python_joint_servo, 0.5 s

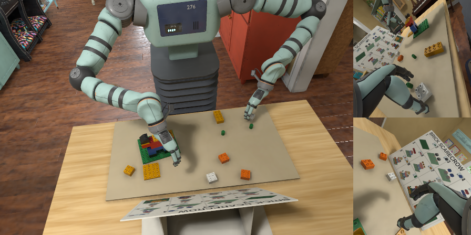R joints 54 44 -60 100 59 -70 63, 517 -101 896, 0 0 -100, 91 42 0, 56, tips 12 5 104, 18 73 105, 3 74 105. L joints 10 80 -49 128 48 -33 28, 302 263 833, 0 0 -100, -71 70 0, 68, tips 13 1 105, 18 -80 106, 3 -80 105. Torso joints 301. Base. Camera 965 -72 1594, -67 0 -75, 9 99 -8
right.servo_j([0.936, 0.766, -1.047, 1.742, 1.028, -1.221, 1.097])
right.gripper.move(0.056)
right.move_thumb(0.012, 0.005, 0.104)
right.move_index(0.018, 0.073, 0.105)
right.move_middle(0.003, 0.074, 0.105)
left.servo_j([0.178, 1.394, -0.858, 2.233, 0.836, -0.579, 0.488])
left.gripper.move(0.068)
left.move_thumb(0.013, 0.001, 0.105)
left.move_index(0.018, -0.080, 0.106)
left.move_middle(0.003, -0.080, 0.105)
torso.move(0.301)
base.move(0.000, 0.000, 0.000)

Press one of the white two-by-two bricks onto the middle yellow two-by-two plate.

right.servo_j([0.971, 0.581, -1.064, 1.566, 0.939, -1.260, 1.200])
right.gripper.move(0.068)
right.move_thumb(0.012, -0.001, 0.104)
right.move_index(0.018, 0.079, 0.105)
right.move_middle(0.003, 0.080, 0.105)
left.servo_j([0.179, 1.394, -0.860, 2.232, 0.838, -0.578, 0.486])
left.move_middle(0.003, -0.079, 0.105)
